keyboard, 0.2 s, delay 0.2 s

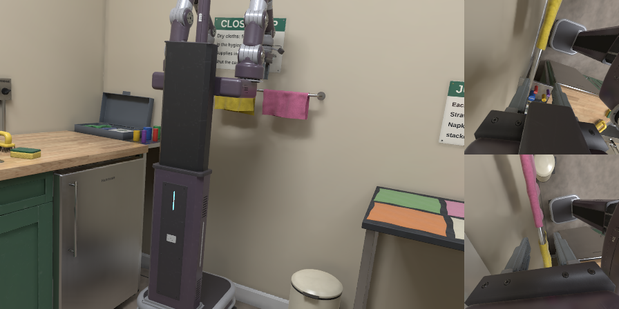R 157 -60 1982, 0 100 0, -42 0 -91, 48. L -154 -54 2108, -2 100 0, -30 -1 -95, 47. Base. Camera 1270, 2 18 98, 100 -9 0

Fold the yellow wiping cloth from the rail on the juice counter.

R> a22 f10 w12 L> d34 f9 s8 e2
